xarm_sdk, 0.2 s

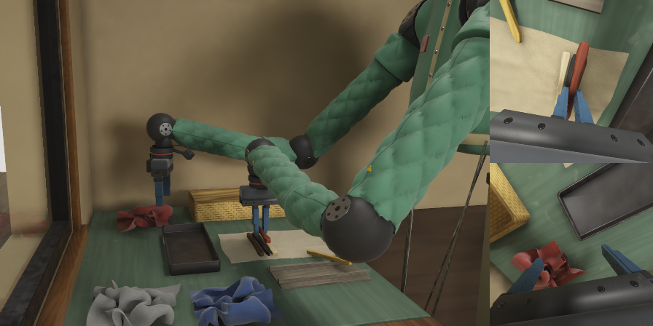R 854 -199 112, 0 0 -100, 0 100 0, 110. L 565 -70 56, 0 0 -100, 97 22 0, 13. Base. Camera 600 1159 467, 1 -98 -18, -100 -1 1
right.set_servo_cartesian([854.5, -198.9, 111.6, -179.9, -0.1, -180.0])
right.set_gripper_position(850)
left.set_servo_cartesian([564.8, -70.3, 56.0, -179.9, 0.1, 102.9])
left.set_gripper_position(100)
base.move(0.0, 0.0, 0.0)

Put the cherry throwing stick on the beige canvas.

right.set_servo_cartesian([854.4, -198.9, 111.7, -179.9, -0.1, -180.0])
left.set_servo_cartesian([571.0, -86.6, 49.5, -180.1, 0.4, 102.9])
left.set_gripper_position(71)
base.move(0.3, 0.0, 0.0)
